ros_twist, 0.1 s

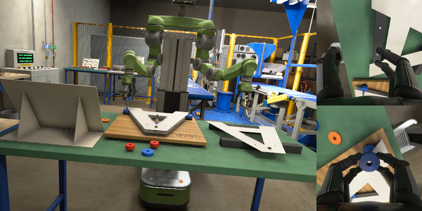R 429 -325 142, 0 0 -100, -86 52 0, 31, tips 19 -23 146, 18 23 146, -18 23 146, -18 -23 146. L 473 404 161, 0 0 -100, 100 -2 0, 90, tips 18 23 146, 18 -83 143, -18 -84 142, -18 23 146. Base. Camera 1769 -138 402, -98 1 -21, -1 100 8

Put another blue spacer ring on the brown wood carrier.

right_twist: {linear: {x: 0.002, y: -0.002, z: -0.063}, angular: {x: 0.00, y: 0.00, z: 0.00}}
right_gripper: {position: 0.016}
right_thumb: {thumb_x: 0.000, thumb_y: 0.000, thumb_z: 0.000}
right_index: {index_x: 0.000, index_y: 0.000, index_z: 0.000}
right_middle: {middle_x: 0.000, middle_y: 0.000, middle_z: 0.000}
right_ring: {ring_x: 0.000, ring_y: 0.000, ring_z: 0.000}
left_twist: {linear: {x: 0.000, y: 0.000, z: 0.000}, angular: {x: 0.00, y: 0.00, z: 0.00}}
left_gripper: {position: 0.090}
left_thumb: {thumb_x: 0.000, thumb_y: 0.000, thumb_z: 0.000}
left_index: {index_x: 0.000, index_y: 0.000, index_z: 0.000}
left_middle: {middle_x: 0.000, middle_y: 0.000, middle_z: 0.000}
left_ring: {ring_x: 0.000, ring_y: 0.000, ring_z: 0.000}
cmd_vel: {linear: {x: 0.000, y: 0.000}, angular: {z: 0.00}}
